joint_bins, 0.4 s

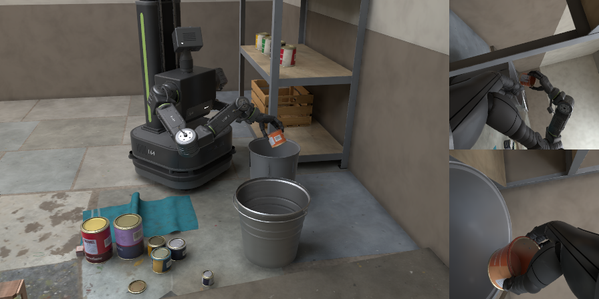R joints 64 27 -62 115 37 -69 -6, 538 17 341, 61 -8 -79, 29 95 12, 62, tips 15 4 104, 18 78 105, 3 79 105, -11 75 102, -23 72 92. L joints -58 20 31 134 147 -55 8, 242 230 323, 12 -89 44, -98 -3 21, 81, tips 13 10 103, 18 -89 104, 3 -89 105, -11 -90 102, -24 -88 86. Torso joints 25. Camera 1400 -1494 1047, -55 73 -41, 80 60 0

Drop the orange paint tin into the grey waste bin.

111 123 120 123 123 142 129 148 129 133 126 128 126 128 128 127 128 128 128 128 128 128 128 128 128 128 128 128 128 128 255 128 128 128 128 128 128 128 128 128 128 128 128 128 128 128 128
